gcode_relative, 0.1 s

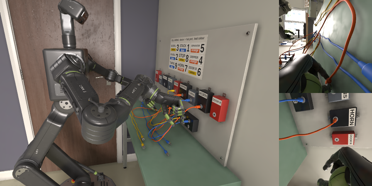R 469 -376 205, 14 -69 -71, 99 10 9, 11, tips 15 28 125, 15 65 125, 7 43 74, -10 40 66, -22 39 60. L 580 197 16, 60 -39 -70, 46 88 -9, 2, tips 14 -34 124, 16 -58 125, 7 -44 66, -10 -40 58, -21 -40 53. Base. Camera 176 -890 497, 23 93 -29, 97 -24 2

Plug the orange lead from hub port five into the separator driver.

T1 G91 G1 X0.0 Y0.0 Z0.0 A0.0 B0.0 C0.0 S11.0
T2 G91 G1 X-1.7 Y0.4 Z9.8 A0.0 B0.0 C0.0 S0.0
T2 M100 (thumb) 0.3 1.9 1.0
T2 M100 (index) 0.0 -1.2 1.1
T2 M100 (middle) 0.0 -1.0 0.4
T2 M100 (ring) -0.9 -1.1 0.4
